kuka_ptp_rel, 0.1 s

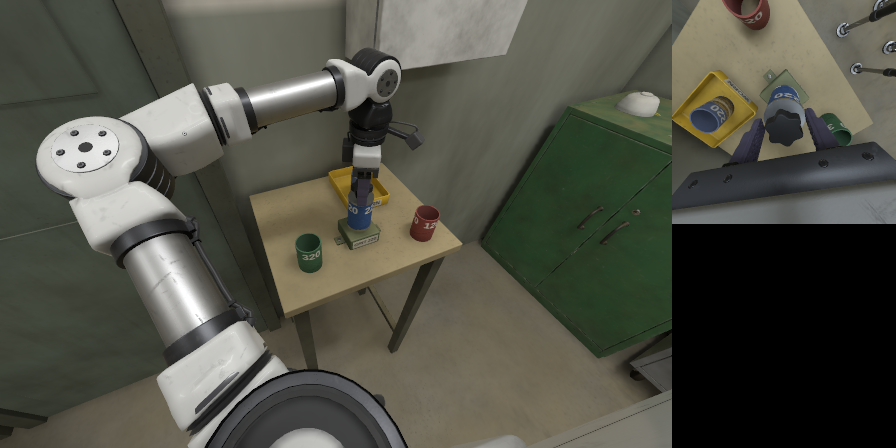R joints -33 114 80 105 65 93 -145, 658 -188 147, 1 0 -100, -94 34 -1, 57. Torso joints 527. Camera 247 -21 499, 67 -18 -72, -26 -97 0

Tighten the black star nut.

GRIP(16.7)
